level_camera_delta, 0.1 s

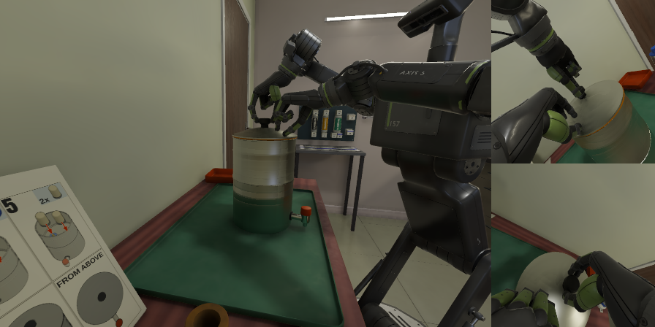R 60 18 682, 0 100 0, -91 0 42, 34, tips 15 23 124, 24 71 125, 7 74 125, -10 43 56, -22 42 51. L 103 45 619, -42 86 28, 72 51 -47, 4, tips 15 -33 124, 16 -60 125, 6 -44 75, -10 -40 66, -22 -39 60. Base. Camera 359, 0 23 97, 100 -1 0

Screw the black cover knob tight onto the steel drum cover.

R500500500500469500513t499493500i500507500m500506500r500499504l500499504 L500504500500500500507t498507501i500500500m500500500r500500500l500500500 B500500500
